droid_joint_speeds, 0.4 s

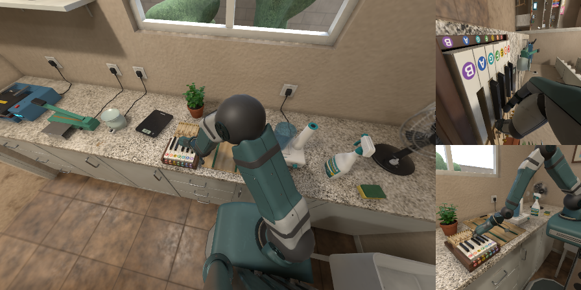R joints -49 38 120 -35 -58, 465 429 83, 72 4 -69, -2 100 4, 10, tips 16 29 124, 15 61 125, 7 45 63. Torso joints 698. Base. Head 10 56. Camera 10 186 757, 55 10 -83, 17 -98 0

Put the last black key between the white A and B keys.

[0.00, -0.27, 0.02, 0.26, 0.00, 0.90, -0.004, 0.006, 0.000, 0.000, -0.007, 0.000, 0.000, -0.003, 0.010, 0.000, 0.000, 0.000, 0.000, 0.00, 0.00]
